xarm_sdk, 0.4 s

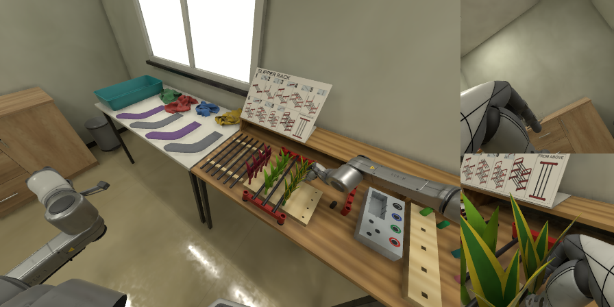R 717 -194 66, 10 47 -88, 98 -19 1, 0, tips 17 39 134, 18 62 135, 7 47 76, -11 43 68. L 353 637 261, 34 64 -68, -15 -68 -72, 14, tips 15 -29 134, 17 -72 135, 7 -47 80, -11 -44 71. Base. Camera 135 19 714, 71 16 -69, 22 -98 0
right.set_servo_cartesian([716.5, -193.7, 66.3, 179.5, -28.7, 79.1])
right.set_gripper_position(0)
right.move_thumb(16.8, 39.4, 133.7)
right.move_index(17.9, 61.9, 135.1)
right.move_middle(6.9, 47.1, 76.3)
right.move_ring(-10.9, 43.5, 67.5)
left.set_servo_cartesian([353.2, 637.2, 261.0, -133.6, -7.7, -20.6])
left.set_gripper_position(118)
left.move_thumb(15.0, -28.8, 133.8)
left.move_index(16.7, -72.2, 135.2)
left.move_middle(6.7, -46.5, 80.1)
left.move_ring(-10.6, -43.7, 70.9)
base.move(0.0, 0.0, 0.0)

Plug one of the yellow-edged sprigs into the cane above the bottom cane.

right.set_servo_cartesian([718.4, -196.1, 92.7, 179.7, -28.4, 79.2])
right.move_thumb(17.7, 49.3, 130.7)
right.move_index(19.2, 52.6, 132.1)
right.move_middle(6.9, 47.2, 72.3)
right.move_ring(-10.8, 44.0, 63.5)
left.set_servo_cartesian([353.1, 637.3, 260.9, -133.6, -7.8, -20.6])
left.set_gripper_position(116)
left.move_thumb(15.2, -28.7, 133.8)
left.move_index(17.0, -72.0, 135.3)
left.move_middle(6.6, -46.7, 80.3)
left.move_ring(-10.6, -43.0, 70.5)
